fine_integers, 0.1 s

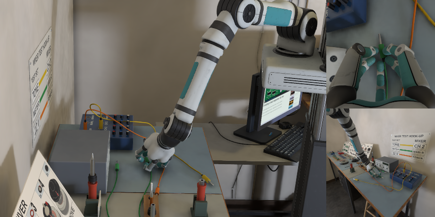R 522 328 21, 44 -51 -74, -48 56 -67, 23, tips 0 -22 147, 20 -7 147, 12 14 145, -11 15 145, -20 -7 147. Camera 243 1944 853, 14 -92 -36, -99 -16 5
52243,32774,2137,-9482,25464,-9787,2319,0,-2195,14665,2029,-653,14653,1152,1427,14482,-1139,1458,14459,-2018,-682,14669

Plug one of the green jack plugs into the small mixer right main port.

52182,32802,1945,-9499,25473,-9784,3873,0,-2339,14657,2085,-667,14663,1655,2529,14783,-1636,2455,14816,-2203,-711,14661
